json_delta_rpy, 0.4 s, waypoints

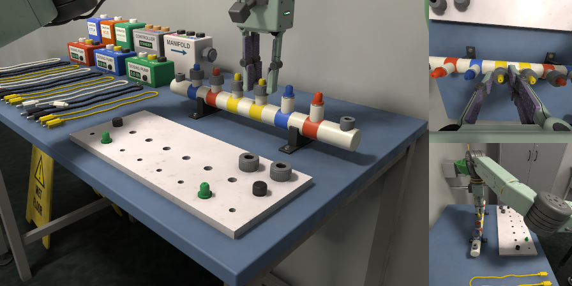R 780 -162 899, 0 0 -100, -9 100 0, 29. Base. Camera 252 -593 1099, 62 66 -43, 72 -69 -2

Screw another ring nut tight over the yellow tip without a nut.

{"arm": {"position": {"x": -0.6, "y": -0.6, "z": -1.9}, "rotation": {"roll": 0.0, "pitch": 0.0, "yaw": -40.1}, "grip": 0.37}, "base": {"forward": -0.1, "left": 0.2, "turn_left": 0.0}}
